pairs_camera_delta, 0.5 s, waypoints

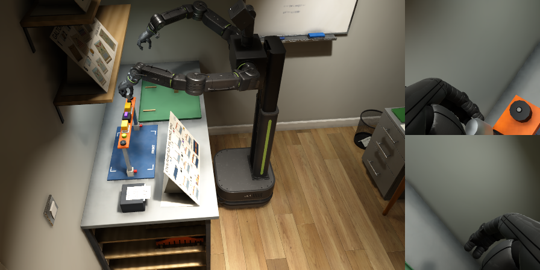R -358 -550 2087, 0 58 82, -100 7 -4, 34, tips 12 16 105, 20 63 106, 5 62 105, -8 33 56, -18 33 50. L -404 -214 1795, 3 71 70, 98 13 -17, 16, tips 12 -23 104, 20 -51 106, 5 -51 106, -9 -36 47, -18 -35 43. Base. Camera 1386, -2 -72 -69

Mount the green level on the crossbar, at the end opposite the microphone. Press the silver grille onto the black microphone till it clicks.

R: position x=+0 y=+0 z=+0 grip=+1 thumb thumb_x=+0 thumb_y=+0 thumb_z=+0 middle middle_x=+0 middle_y=+0 middle_z=+0 ring ring_x=+0 ring_y=+0 ring_z=+0 little little_x=+0 little_y=+0 little_z=-1 | L: position x=+0 y=+5 z=+4 rotation rx=-0.5 ry=-0.6 rz=+0.6 grip=-15 thumb thumb_x=+2 thumb_y=-14 thumb_z=-4 index index_x=-2 index_y=+10 index_z=-3 middle middle_x=+0 middle_y=+5 middle_z=-2 ring ring_x=+0 ring_y=+0 ring_z=+0 little little_x=+0 little_y=+0 little_z=+0 | base forward=+0 left=+0 turn_left=+0.0
